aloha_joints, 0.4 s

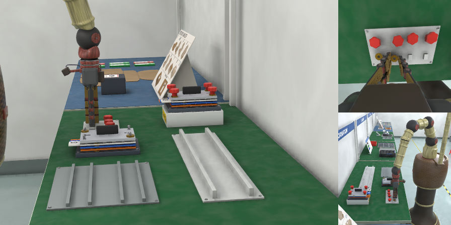R joints -40 31 54 76 1 20 39, 431 334 834, -1 0 -100, -1 -100 0, 22. Torso joints 385. Base. Camera 469 -1563 1277, 12 97 -22, 99 -12 -2
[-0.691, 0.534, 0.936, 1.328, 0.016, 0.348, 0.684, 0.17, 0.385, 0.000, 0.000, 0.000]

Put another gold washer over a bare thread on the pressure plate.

[-0.688, 0.518, 0.934, 1.339, 0.024, 0.353, 0.673, 0.10, 0.385, 0.000, 0.000, 0.000]
